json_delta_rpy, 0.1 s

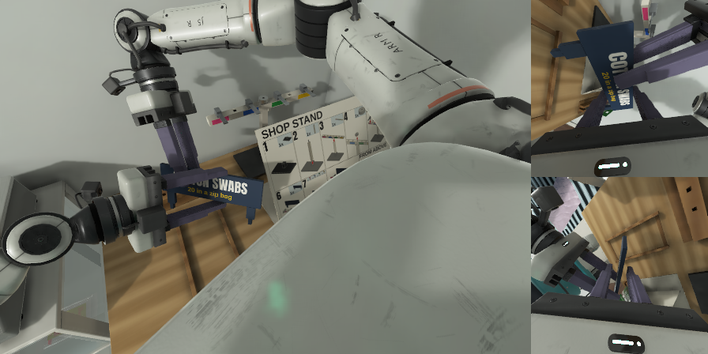R 444 -161 224, -49 20 -85, 47 -76 -45, 34. L 384 -186 214, -11 -92 -37, 24 -39 89, 61. Base. Head -46 50. Camera 124 -55 574, 45 -46 -76, -72 -70 0

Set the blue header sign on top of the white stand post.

{"right": {"grip": 0.01}, "left": {"grip": 0.40}}
